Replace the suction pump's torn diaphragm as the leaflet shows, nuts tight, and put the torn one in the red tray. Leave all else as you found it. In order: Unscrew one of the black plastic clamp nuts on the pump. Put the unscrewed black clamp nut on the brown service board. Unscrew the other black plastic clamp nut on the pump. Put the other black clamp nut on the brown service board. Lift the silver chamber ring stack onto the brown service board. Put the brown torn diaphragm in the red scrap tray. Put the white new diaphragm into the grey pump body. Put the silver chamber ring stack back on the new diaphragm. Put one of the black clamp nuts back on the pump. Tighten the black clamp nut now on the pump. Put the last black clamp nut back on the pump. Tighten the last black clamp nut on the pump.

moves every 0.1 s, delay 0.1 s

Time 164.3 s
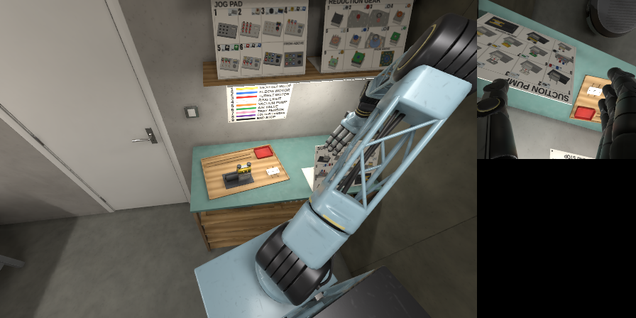C549 R634666424500600500410500457152t500408676i530590678m500590678r470590678e590534338

hold
Ri500503499r500503499
Ri500513494r500513494
Ri500520490r500520490
Ri500528483r500528483
Ri500522485r500522485
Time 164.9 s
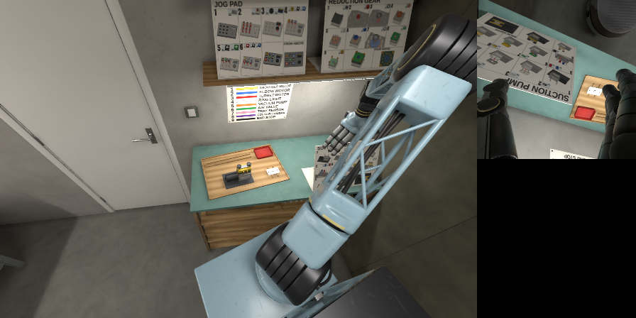C549 R634666424500600500410500457152t500408676i530606671m500590678r470606671e590534338

Ri500512491r500512491
Ri500506495r500506495
Ri500503497r500503497
hold
R494500500t500504500m500497500
R484501499t500507500m500493500
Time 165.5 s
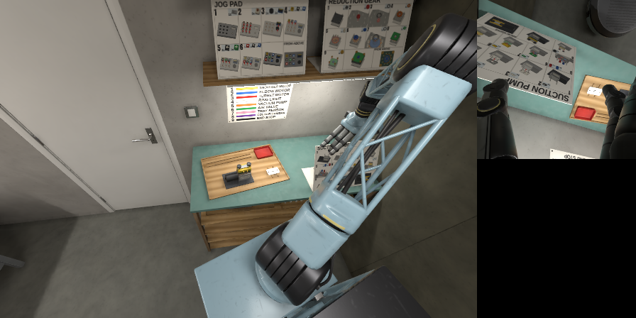C549 R634666424500600500410500457152t500407676i530622660m500590678r470622660e590534338

R469502499t500510500m500490500
R455504499t500510500m500490500
R446505499t500510499m500490499
R442505499t500508499m500490499
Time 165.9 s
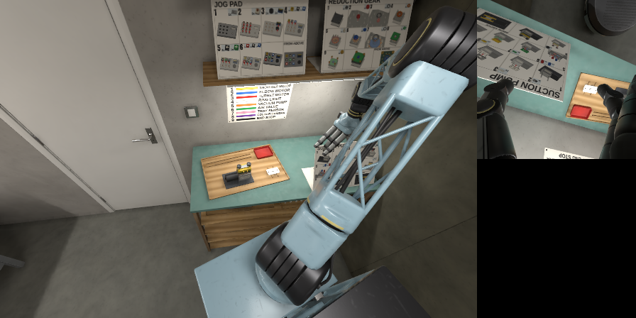C549 R624667424500600501410500457139t500417676i530621660m500579679r470621660e586531338

R442507499t500507499m500490499
R442509500t500506500m500490500
R443512503t500507500m500489500
R443514504t500508500m500488500
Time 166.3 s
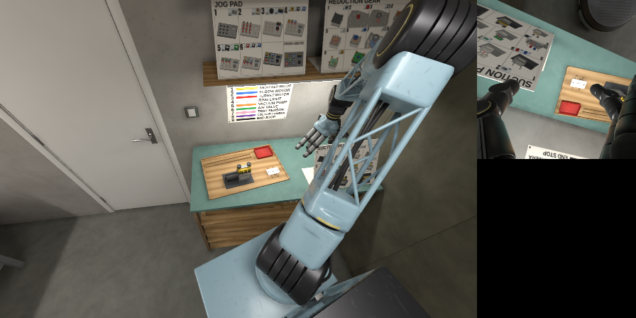C549 R603670424501600501410501457119t500426676i530621660m500568678r470621660e576526339

R444517505t500508500m500488500
R445519506t500509500m500489500
R452519507499507500500t500509500m500489500
R460518506500519500500t500509500m500488500
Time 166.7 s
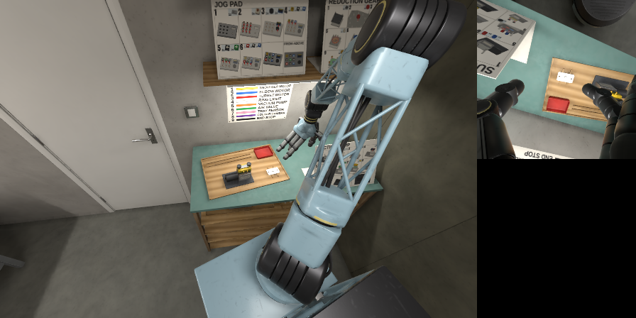C549 R578677426500600500410501457095t500435676i530621660m500553678r470621660e567526345

R470515505500533500500t500509500m500488500
R478511504500543500500t500509500m500488500
R483509503500548500500t500509500m500488500
R484509504501550500500t500510500m500489500
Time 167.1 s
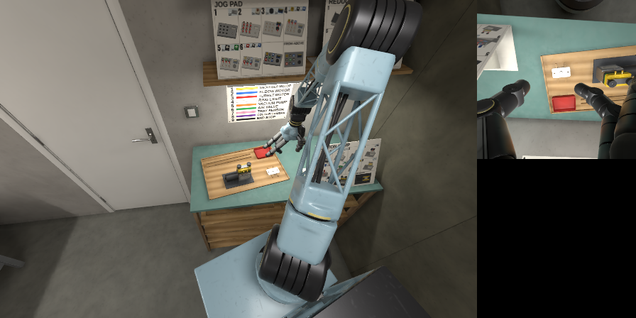C549 R565683428501600500400500496071t500445676i530621660m500539678r470621660e557528352

R484509503501551500500t500511500m500495500
R484509503500551500500t500512500m500496500
R484509504500551500500t500512500
R484509504500552500500t500512500
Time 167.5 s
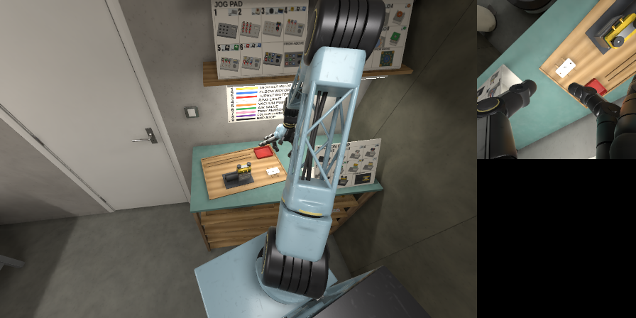C549 R558687430500600500422500563051t500456676i530621660m500530678r470621660e546529357

R484509504500552500500t500502499m500497499
R483510503500552499500t500511497i500501499m500481494r500501499
R483510504500552499500t500503500i500504496m500500501r500504496
R483510504500552500500t500504501i500504496r500504496
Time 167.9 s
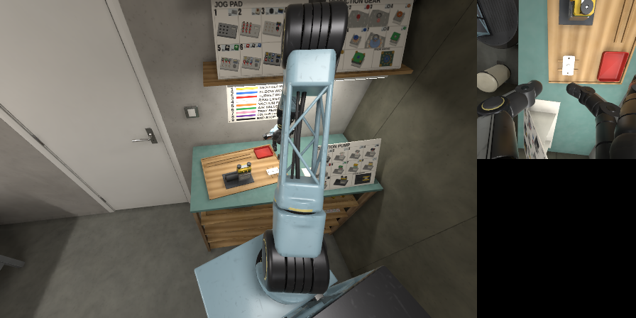C549 R552691431500600500484500599035t500465675i530621661m500524676r470621661e533532361

R484509504500552500500t500501501m500510503
R484510503500552500500i500505496r500505496
R483509504500552499500
R483510503500552499500
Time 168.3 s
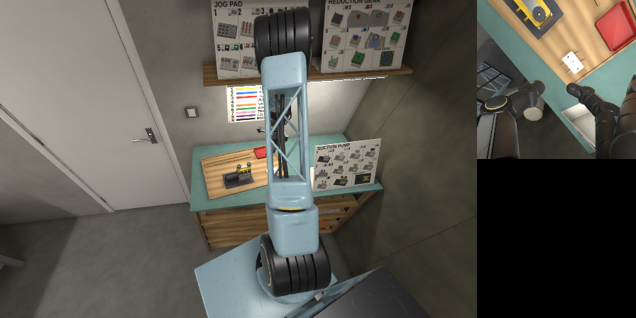C549 R545695433500600500555501584035t500469676i530621660m500527678r470621660e519536365

R483510504501552499500e460515506
R484510504501552499500
R484509504500551500500
R484509504500551500500
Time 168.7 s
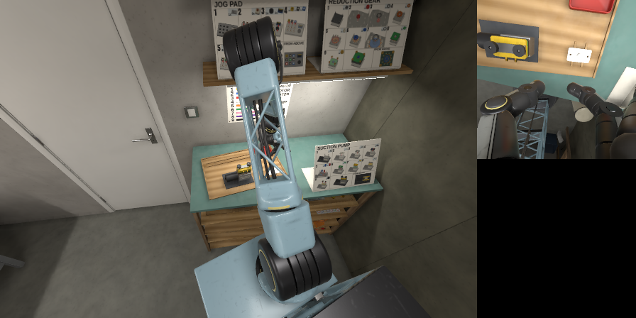C549 R539699434500600500594500534036t500469676i530625657m500528678r470625657e504542368

R485510504500550500500
R485509504500549499500
R485509503500548499500
R484508504500547499500
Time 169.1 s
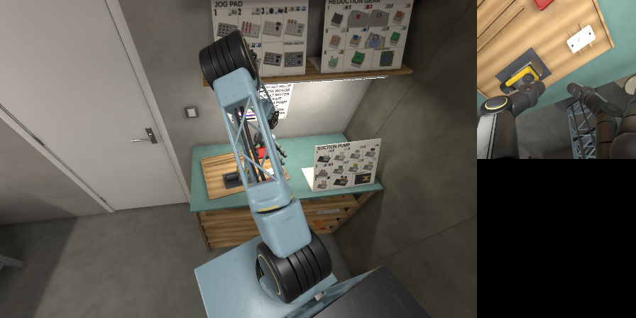C549 R532703436500600500590500456036t500469676i530625657m500528678r470625657e491549370

R484508504501547500500
R485507504501547500500
R486507503500547500500e468522498
R485506503500546500500
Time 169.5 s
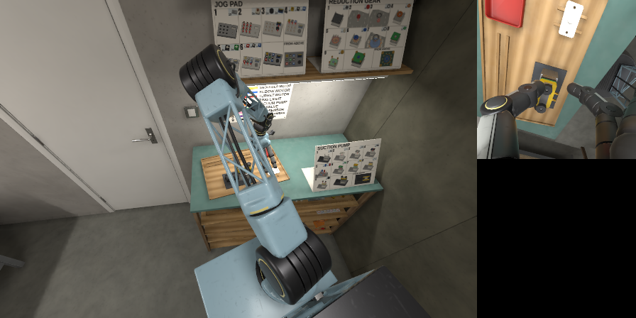C549 R526706438500600500543500410036t500469676i530625657m500528678r470625657e478557369

R484507504500545499500
R485506504500544499500
R485506504500541500500
R483506504500537500500
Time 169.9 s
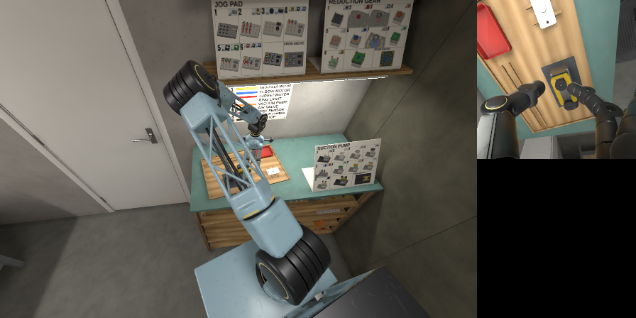C549 R520708439500600500480500402036t500469676i530625657m500528678r470625657e466566368

R487505503500525500500
R492502502500512500500
hold
hold
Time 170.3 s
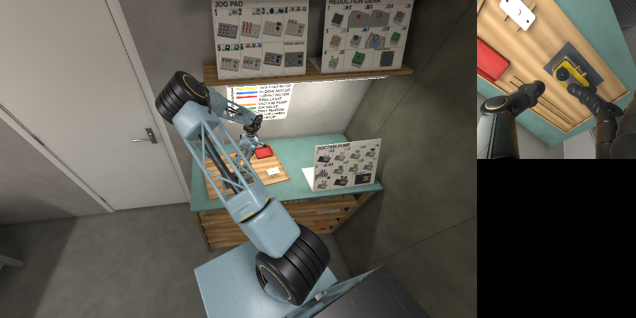C549 R515710441500600500445500416036t500469676i530625657m500528678r470625657e460571367

hold
R500505496
R500510492
R501517490
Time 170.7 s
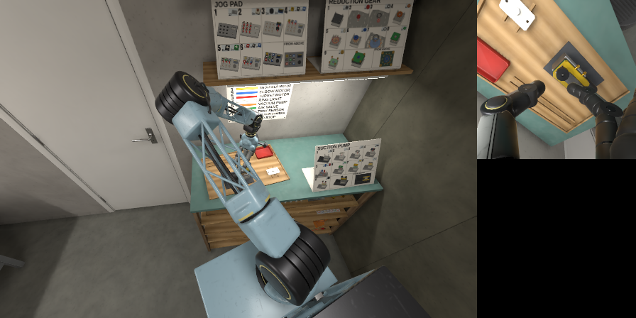C549 R514710441500600500445500416036t500469676i530625657m500528678r470625657e460571367

R500521491e498510504
R500521494e498512505
R500516498e499510505
R501508500e500504503
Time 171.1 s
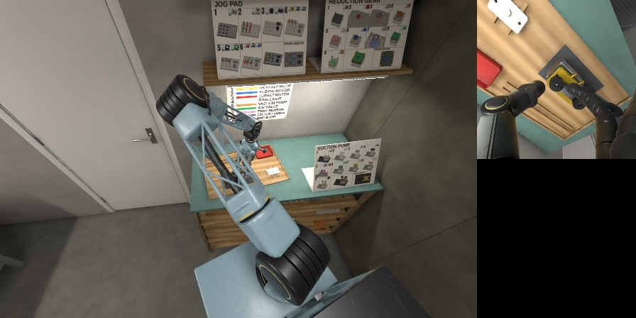C549 R514717437500600499445500416036t500469676i530625657m500528678r470625657e459574369

R501503500e500502502
hold
hold
hold
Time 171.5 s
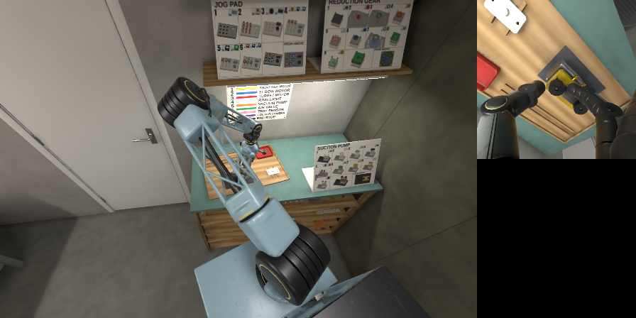C549 R515721437500600500446500416036t500469676i530625657m500528678r470625657e459576370

Rt500503500m500496500
R500499500500499500500t500505500m500495500
Rm500495500
R500500500500498500500t500505500m500495500
R500500500500498500500t500505500m500499500
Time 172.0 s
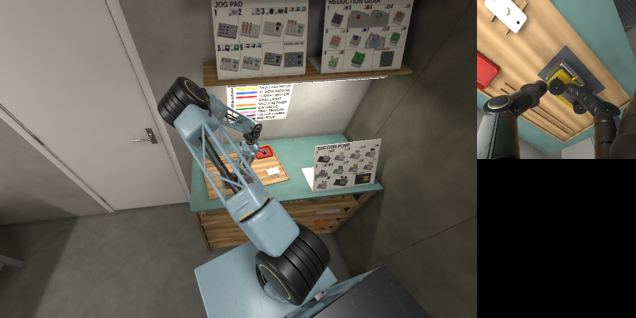C549 R515721437500600500446500416028t500473676i530625657m500524678r470625657e459576370

R500500500500497500500t500505500
R500500500500495500500t500502499i500499501m500495498r500499501
R500500500500490500500t500505498i500496504m500488496r500496504
R500500500500476500500t500509497i500493506m500482494r500493506e519484504
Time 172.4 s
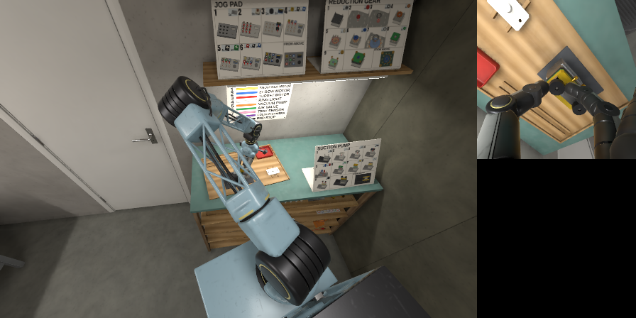C549 R515721437500600500451500413025t500475676i530625657m500523678r470625657e460575370

R500500500500462500500t500509497i500491507r500491507
R500499500500454501500t500510496i500490508m500483494r500490508
R500500500500451501500i500493505r500493505
R500500500500451500500
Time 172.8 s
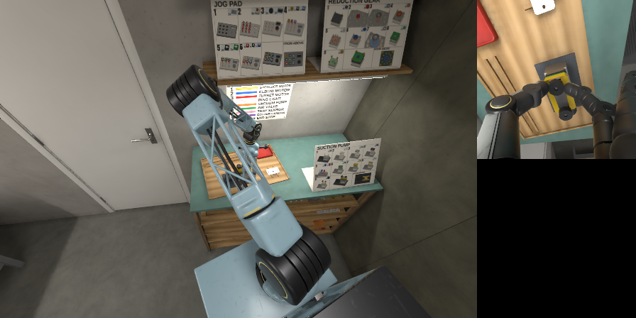C549 R514720437500600500502500400023t500476676i530611668m500522678r470611668e467568371

R500499500500450500500t500510497i500498501r500498501
R500500500500450500500i500496502r500496502
R500500500500450501500i500495503r500495503
R500499500500450501500i500494503r500494503
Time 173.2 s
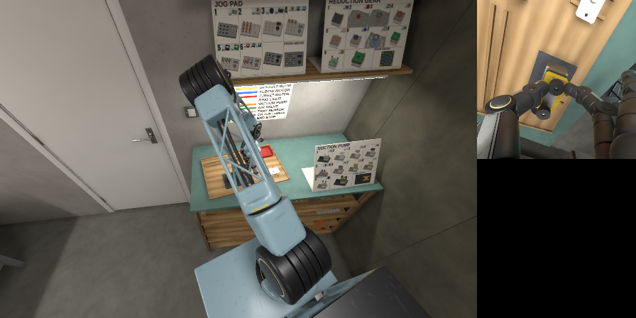C549 R515720437501600500566500425023t500476675i530607671m500521678r470607671e477562373

R500500499499449501500i500494503r500494503
R500500499500447500500
R500500499500446500500i500495502m500484495r500495502
R500500499500445501500
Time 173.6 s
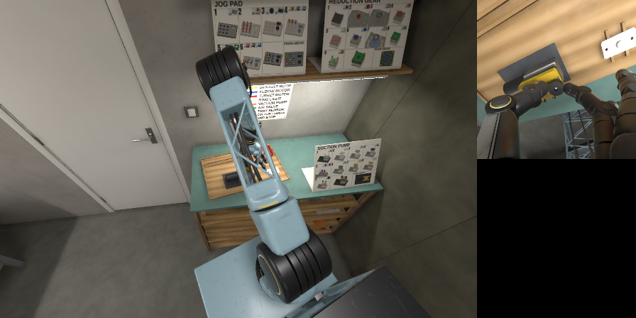C549 R515720437500600500599500488023t500476676i530601674m500521678r470601674e488557375

R500500499499444501500i500495502r500495502
R500500499499442501500
R500500499500441500500
R500500499500441501500
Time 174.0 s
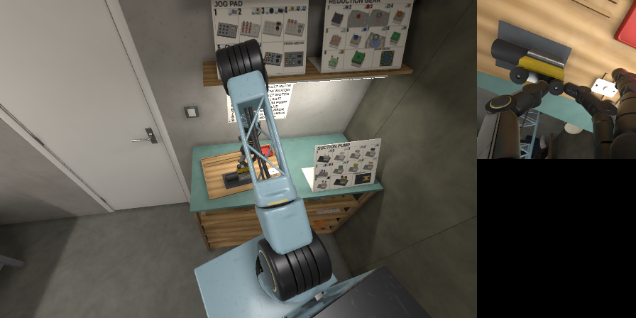C549 R514720437500600500577500563023t500476676i530596676m500522678r470596676e500554377

R500500499499441501500
R501500499499441501500
R501500499500441501500
R501500499500441501500
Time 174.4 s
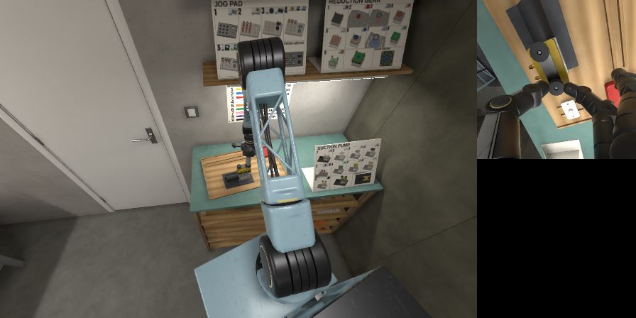C549 R514720437500600500516500599023t500476676i530595676m500522678r470595676e512551378

R501500499499441500500
R501500499499441500500
R500500499500441500500
R501500500500441501500
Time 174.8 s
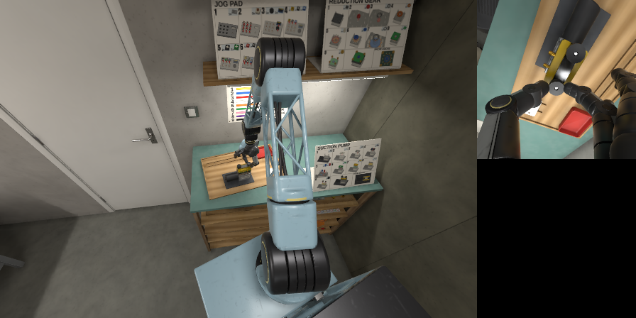C549 R514720437501600500437501578023t500476676i530595676m500522678r470595676e524551379

R501500500499441501500
R500500500499441501500
R500500500500441500500
R500500500500442500500
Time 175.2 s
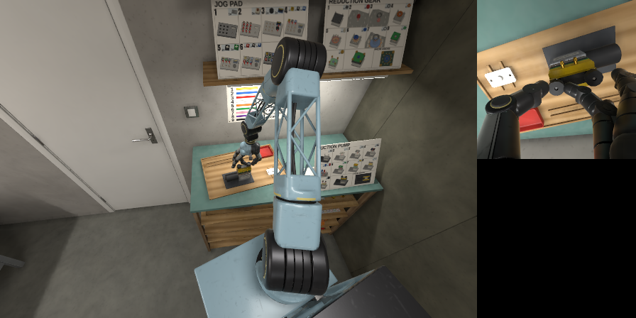C549 R514720437500600500400500495023t500476676i530595676m500522678r470595676e537553380

R500500500500443500500
R500500500500445501500
R500500500500446501500
R499500500500447501500
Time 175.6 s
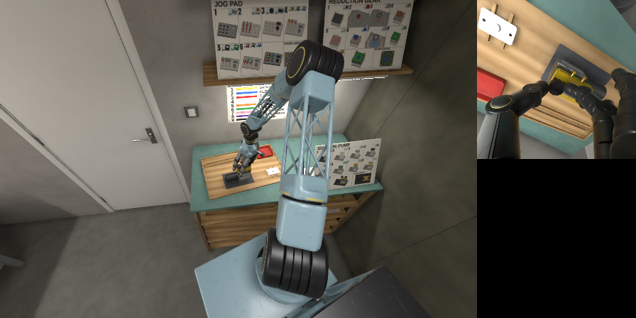C549 R514720437500600500433500425023t500476676i530595676m500521678r470595676e549556381

R499500500500448500500
R499500500500448500500
R499500500500448500500
R499500500500455501500
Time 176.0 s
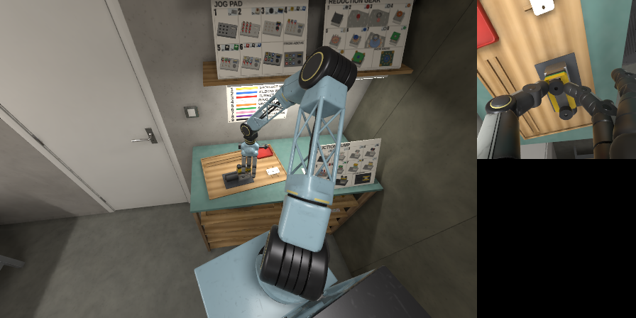C549 R514720437501600500501500400023t500476676i530595676m500521678r470595676e560560381

R499500500500473501500
hold
R499500500500499500500
hold
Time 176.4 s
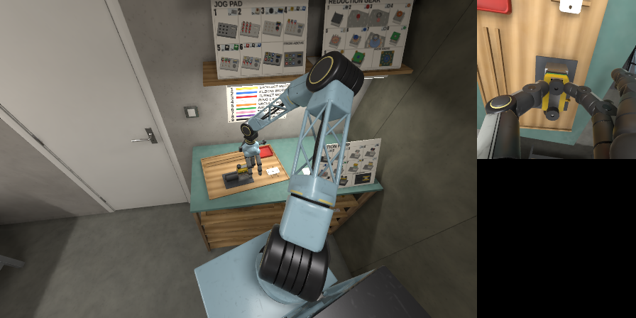C549 R514720437500600500534500406023t500476676i530595676m500522678r470595676e566564381

Rt500509497m500485495
R499500500500501500500t500504499m500493498
Rt500499500m500500501
R500500501500502500500m500501500
R500500500500504500500t500499500
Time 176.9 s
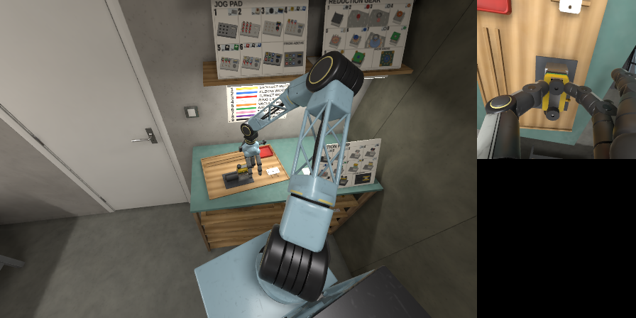C549 R514720437500600500534500406024t500475676i530595676m500523679r470595676e566563381

R500500500501518500500t500499500m500500499
R500500500501535500500t500498500m500501500
R500500500500547500500t500495500i500505497m500505500r500505497
R500500500500550500500t500496500i500516492m500505499r500516492
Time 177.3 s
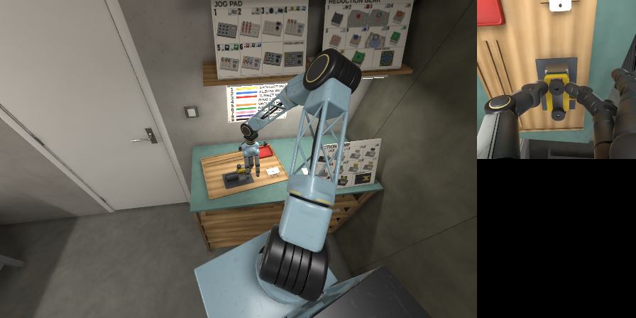C549 R514720437500600500518500402027t500474676i530595676m500524679r470595676e562561381

R501500500500552500500i500517491m500503500r500517491
R500500499500553500500i500516490m500501500r500516490
R500500500500554500500i500513490r500513490
R500500500500555499500i500512491r500512491
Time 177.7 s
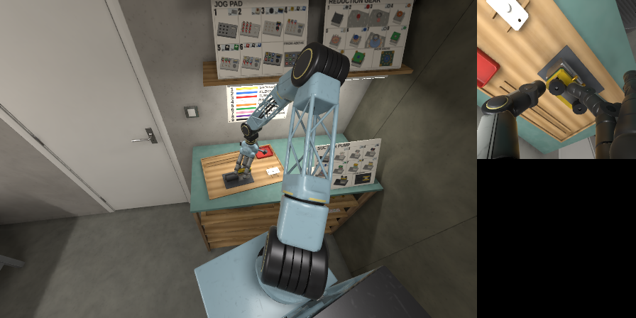C549 R514720437500600500441500419035t500470676i530612667m500528678r470612667e552557381

R500500500499556499500i500508493r500508493
R499499500500557500500
R500499500500558500500i500502498r500502498
R501500499500559500500
